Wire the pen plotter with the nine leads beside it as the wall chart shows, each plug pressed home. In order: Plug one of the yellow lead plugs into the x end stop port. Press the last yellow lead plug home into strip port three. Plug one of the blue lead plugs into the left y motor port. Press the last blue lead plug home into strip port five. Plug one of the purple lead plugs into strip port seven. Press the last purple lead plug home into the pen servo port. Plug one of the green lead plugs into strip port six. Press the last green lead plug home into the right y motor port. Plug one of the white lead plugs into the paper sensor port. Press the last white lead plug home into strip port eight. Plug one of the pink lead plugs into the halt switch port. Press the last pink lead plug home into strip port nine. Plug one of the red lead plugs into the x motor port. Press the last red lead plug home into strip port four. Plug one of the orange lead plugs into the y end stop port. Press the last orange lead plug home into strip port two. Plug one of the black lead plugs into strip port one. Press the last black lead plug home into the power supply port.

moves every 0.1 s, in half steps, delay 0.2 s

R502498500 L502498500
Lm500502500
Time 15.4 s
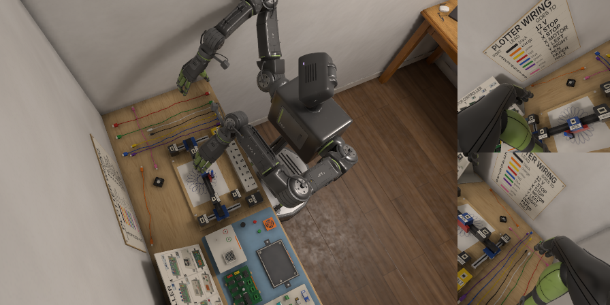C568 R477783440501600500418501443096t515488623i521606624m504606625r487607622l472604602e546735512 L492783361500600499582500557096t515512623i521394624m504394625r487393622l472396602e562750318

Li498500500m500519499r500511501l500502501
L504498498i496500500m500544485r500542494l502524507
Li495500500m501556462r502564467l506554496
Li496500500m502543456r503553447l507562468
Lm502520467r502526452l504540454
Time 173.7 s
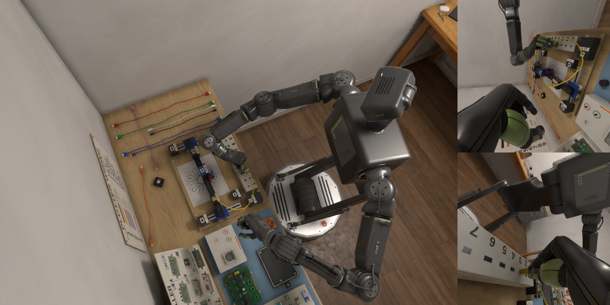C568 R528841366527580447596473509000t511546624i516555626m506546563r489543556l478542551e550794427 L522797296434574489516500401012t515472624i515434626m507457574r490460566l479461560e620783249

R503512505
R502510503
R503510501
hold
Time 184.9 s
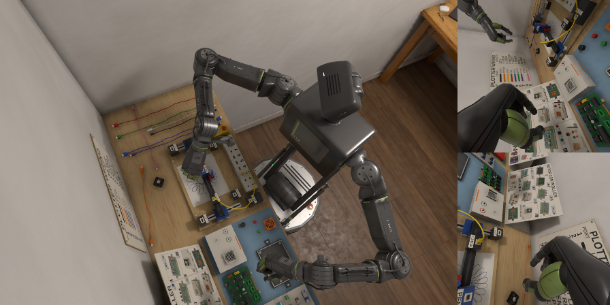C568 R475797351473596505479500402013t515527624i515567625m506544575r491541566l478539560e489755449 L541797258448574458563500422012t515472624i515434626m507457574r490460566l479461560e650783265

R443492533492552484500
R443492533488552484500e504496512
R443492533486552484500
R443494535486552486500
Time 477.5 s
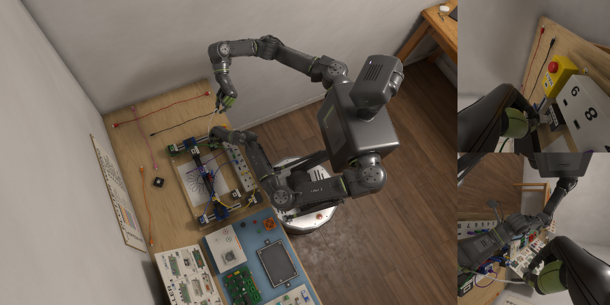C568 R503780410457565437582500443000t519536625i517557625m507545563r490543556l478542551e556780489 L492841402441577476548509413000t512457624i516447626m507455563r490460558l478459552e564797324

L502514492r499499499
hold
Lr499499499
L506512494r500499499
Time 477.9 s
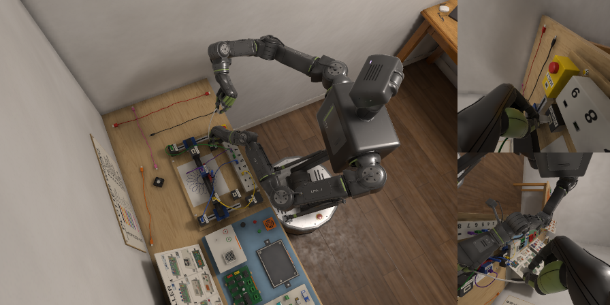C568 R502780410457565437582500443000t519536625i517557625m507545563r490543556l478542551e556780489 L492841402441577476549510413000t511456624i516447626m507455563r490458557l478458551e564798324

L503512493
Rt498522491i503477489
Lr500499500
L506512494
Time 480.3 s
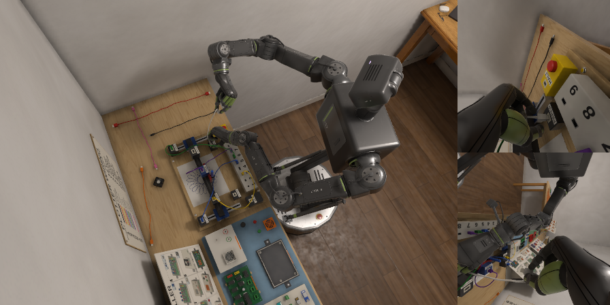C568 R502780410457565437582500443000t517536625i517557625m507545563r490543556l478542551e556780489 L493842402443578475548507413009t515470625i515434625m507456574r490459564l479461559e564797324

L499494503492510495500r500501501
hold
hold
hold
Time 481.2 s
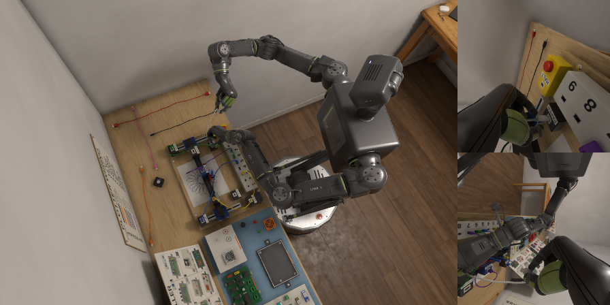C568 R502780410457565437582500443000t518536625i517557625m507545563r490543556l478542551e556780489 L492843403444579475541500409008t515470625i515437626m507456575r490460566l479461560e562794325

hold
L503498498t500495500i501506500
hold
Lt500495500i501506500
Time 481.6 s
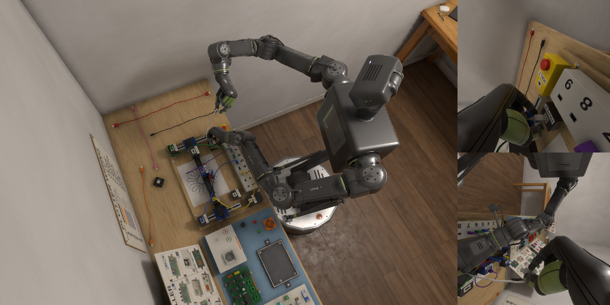C568 R502780410457565437582500443000t518536625i517557625m507545563r490543556l478542551e556780489 L491844402444579475541500409008t515470625i515437626m507456575r490460566l479461560e563794325

Lt500495500i500505500
Lt500496499i500505499m500500499
Lt501489497i502512496m500500497r500500498l500500498
Lt502483494i503518493r500500497l501500497
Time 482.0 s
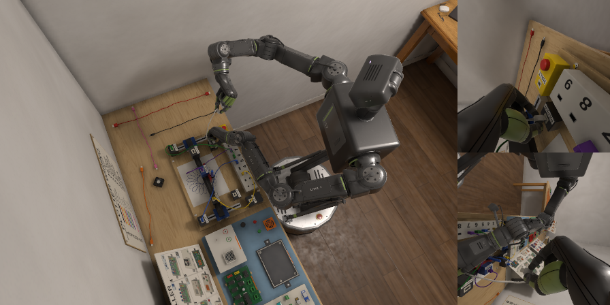C568 R502780410457565437582500443000t518536625i517557625m507545563r490543556l478542551e556780489 L491844402444579475541500409002t515465625i516441627m507456575r490460566l479461560e563794325

Lt502483494m500500497
Lm500500497r500500497l501499497
Lm500500497r500500497
Lm500500497l500500498
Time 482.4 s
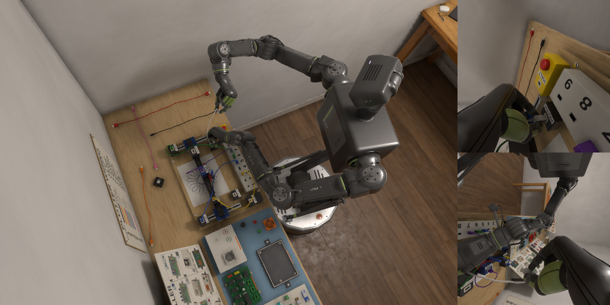C568 R502780410457565437582500443000t518536625i517557625m507545563r490543556l478542551e556780489 L491844402444579475541500409000t515464625i516443626m507456571r490460563l479461557e563794325

Lm500500497r500500497l500500498
hold
L503498498503500501500i503517494m500500497r500499497l500499498
L507500496516496507500
L509504492531490512500t502483494m500500497l500499498
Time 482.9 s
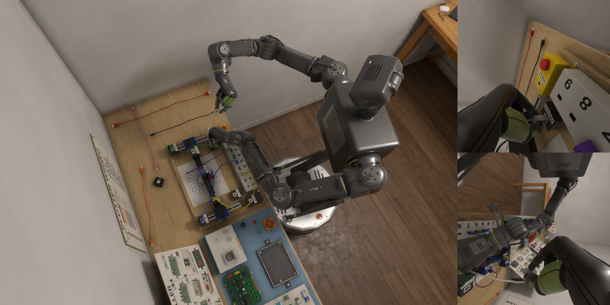C568 R502780410457565437582500443000t518536625i517557625m507545563r490543556l478542551e556780489 L491844402444579475541500409000t515464625i516443626m507456567r491460559l479460554e563794325

L511506491536488513500i503518493m500500497r499499498
L511510491533490513500e532556476
L508510493524492509500e525542487
L503512493514494503500m500499499r500498499l500499499
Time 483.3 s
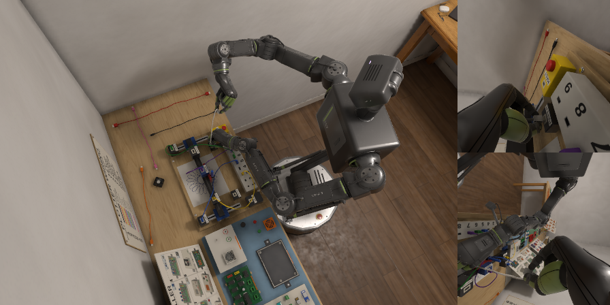C568 R502780410457565437582500443000t518536625i517557625m507545563r490543556l478542551e556780489 L492844401438578487546522414000t513464624i516442626m507456564r490459557l478459552e567803320

L505510497
L506510499502498499500
L505510497503498501500
L504510495504498500500
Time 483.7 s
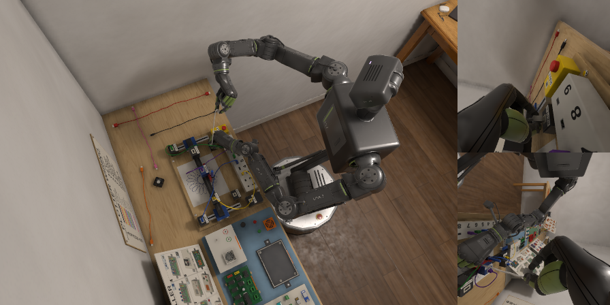C568 R502780410457565437582500443000t518536625i517557625m507545563r490543556l478542551e556780489 L492845401436576492547532418000t512463624i516442626m507455562r490457556l478458551e571808318

L504510495502500499500
L503510498499500498500
hold
hold
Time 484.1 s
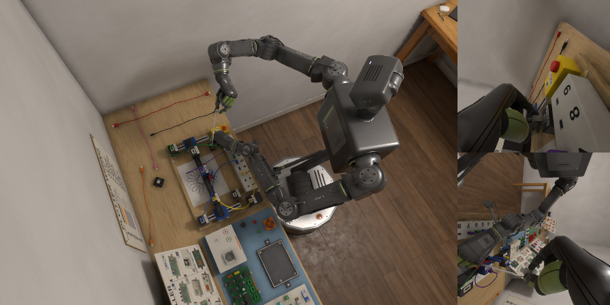C568 R502780410457565437582500443000t518536625i517557625m507545563r490543556l478542551e556780489 L492845401435576493548534419000t512463624i516442626m507455562r490457556l478458551e572810317

L506510499498502497500t505483495
L509510499495504496500t505483494i504520492
L507510500493504497500
L504512500492502495500
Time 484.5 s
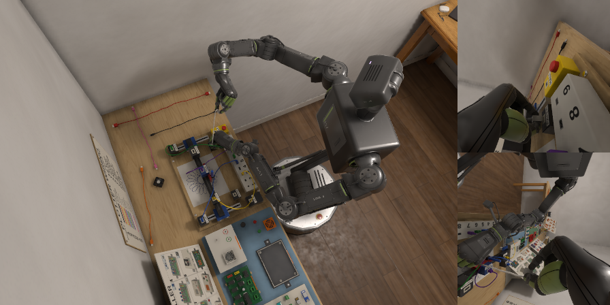C568 R502780410457565437582500443000t518536625i517557625m507545563r490543556l478542551e556780489 L493845401436576493547532418000t511463624i516442626m507455562r490457556l478458551e572809318

L504510500
L506510499
L508510498502500499500
Rt503523491i503478490 L505510497504500500500
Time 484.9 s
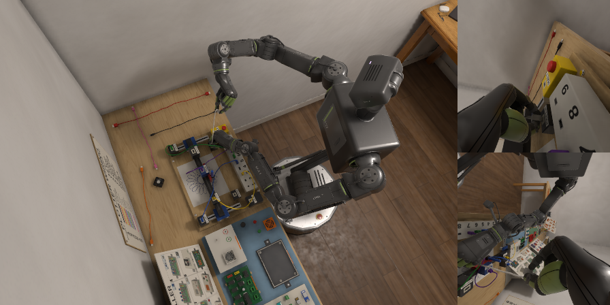C568 R502780410457565437582500443000t518536625i517557625m507545563r490543556l478542551e556780489 L493845401436577491547529416000t510461623i520442627m507455562r490457556l478458551e570807318

hold
L505508497499500498500
hold
hold
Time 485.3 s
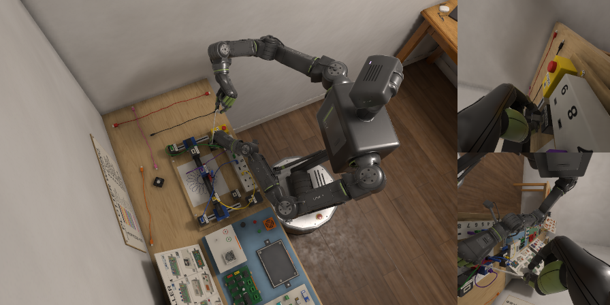C568 R502780410457565437582500443000t518536625i518557625m507545563r490543556l478542551e556780489 L493845401436576492547531417000t510460623i520442627m507455562r490457556l478458551e571808318

hold
L504506500
L503502501
L503498501
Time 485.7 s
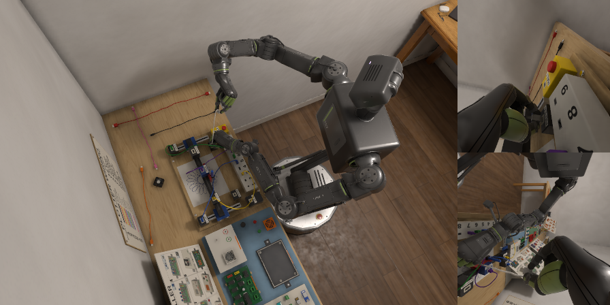C568 R502780410457565437582500443000t518536625i519557625m507545563r490543556l478542551e556780489 L493845401436576492547530417000t510460623i520442627m507455562r490457556l478458551e571808318

L501498502
L501498502t506490497i498515494m500501503r500501502l500501501
L503496501t505500500i497505497m500502507r500502506l501502505
Lt505507501i496496499m499500508r500501506l500502506
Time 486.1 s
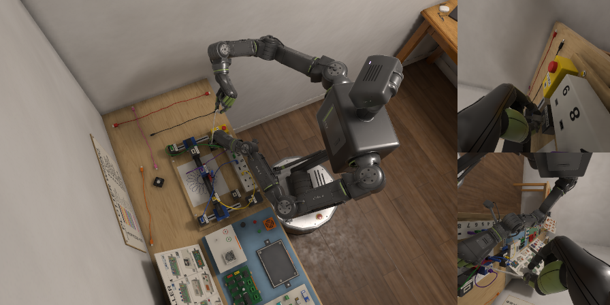C568 R502780410457565437582500443000t518536625i519557625m507545563r490543556l478542551e556780489 L492845402437577491547529417000t510461623i521443627m507455562r490457556l478458551e570808318

Lt505506501i498494499m499500509r500502508l501502507
Lt505505501i498494500r500501505l500501506
L502498499m500500502l501501505
Lt502503500i499499500m500500501r500500502l500500502
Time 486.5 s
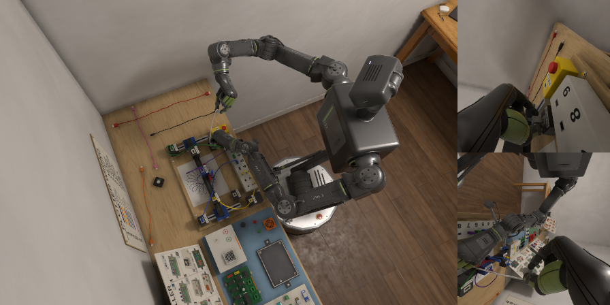C568 R502780410457565437582500443000t518536625i519557625m507545563r490543556l478542551e556780489 L493845402437577491547529417005t514468624i516439625m506456572r490459564l478461558e570808318

L502498499499502498500r500500501
L500494500490506494500l500500499
L499488503479508489500t503502500
Rt504523491 L499482505473512486500t501500500
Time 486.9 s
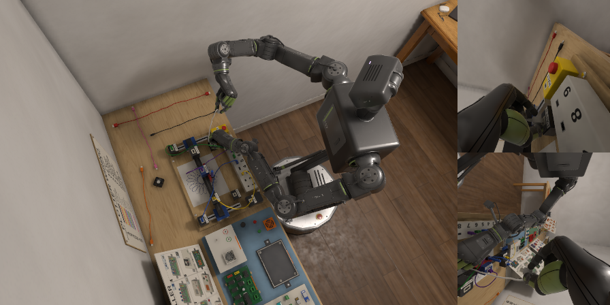C568 R502780410457565437582500443000t518536625i519557625m507545563r490543556l478542551e556780489 L492845402437577491546528416008t515469624i515437625m506456574r490460566l478461561e570807318

L499478505469514483500t499499500
L500480504470514485500t498498500
L502482503474512488500
L501488502486506492500
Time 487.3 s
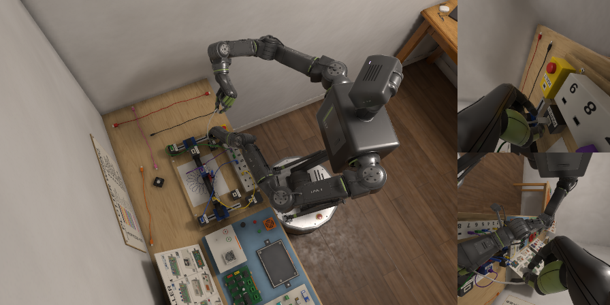C568 R502780410457565437582500443000t520536625i519557625m507545563r490543556l478542551e556780489 L492842403444581480540505408009t516470624i515437625m506456574r490460566l479461560e563794322

hold
L502498496
hold
hold
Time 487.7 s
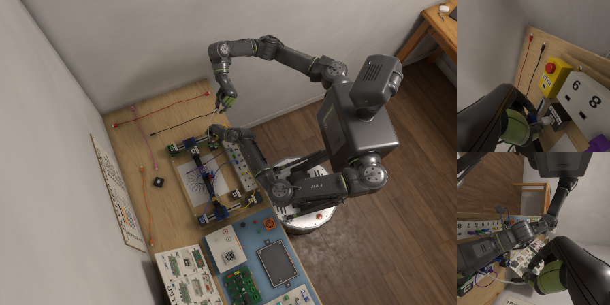C568 R502780410457565437582500443000t520536625i519557625m507545563r490543556l478542551e556780489 L492840403447581475536495407007t515469624i515437625m506456574r490460566l479461560e560788326

L501498497
Rt501522491 L499500494
L499500491498500501500
L500498493
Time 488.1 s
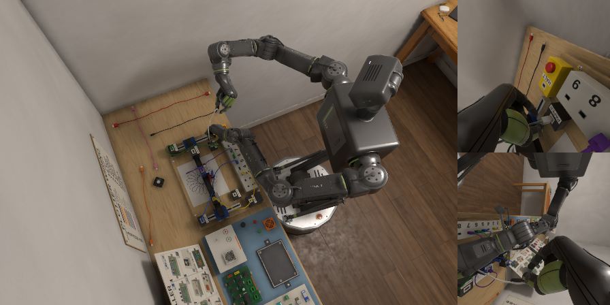C568 R502780410457565437582500443000t520536625i519557625m507545563r490543556l478542551e556780489 L492840403447581475536495407007t515469624i515437625m506456574r490460566l479461560e560788326

hold
Lt500496500i500504500
hold
Lt500496500i500504500
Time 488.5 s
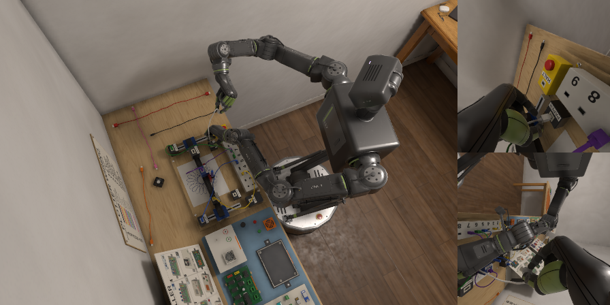C568 R502780410457565437582500443000t520536625i519557625m507545563r490543556l478542551e556780489 L491840402447581474536494407007t515469624i515437625m506456574r490460566l479461560e560788326

Lt500496500i501505500
Lt500496500
Lt500496500i501505500
Lt500496500i500505500
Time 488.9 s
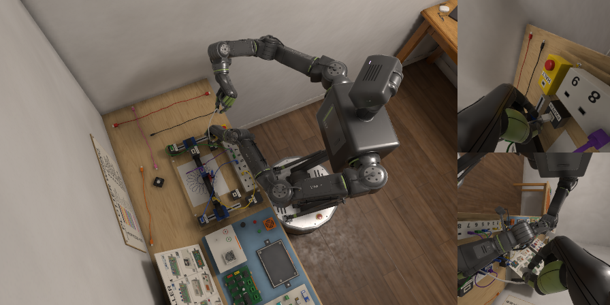C568 R502780410457565437582500443000t520536625i519557625m507545563r490543556l478542551e556780489 L491840402447581474536494407000t515464624i516443625m506456574r490460566l479461560e560788326

Lt500496500i500505500
Lt500495500i501505499
Lt500494499i501506498
Lt500493499i501506498
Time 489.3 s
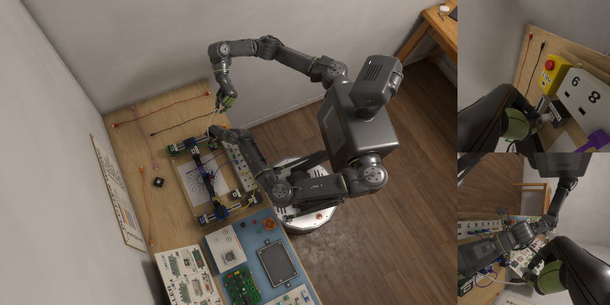C568 R502780410457565437582500443000t520536625i519557625m507545563r490543556l478542551e556780489 L491840402447581474536494407000t515461625i516446626m506456574r490460566l479461560e560788326

Li500504499
Lt501494498i501505499r500500499l500500499
Lt501491496i501509497m500500497r500500497l501500497
Lt502490497i502510497
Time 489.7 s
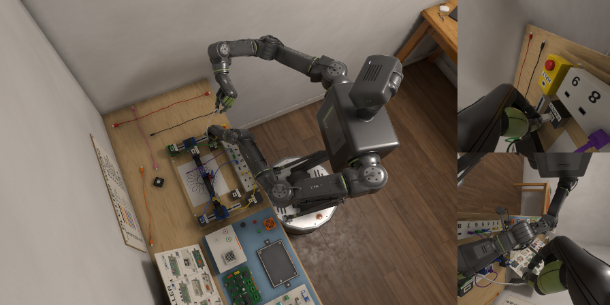C568 R502780410457565437582500443000t520536625i519557625m507545563r490543556l478542551e556780489 L491840402447581474536494407000t514459625i516447626m506456574r490460566l479461560e560788326

L505498497m500500497r500500497
L508498498t501491497i501507497m500500497r500500497l501500497
Rt500522491 L509498499t501493498i501506498m500500497
L509500499m500500497r500499498l500499498
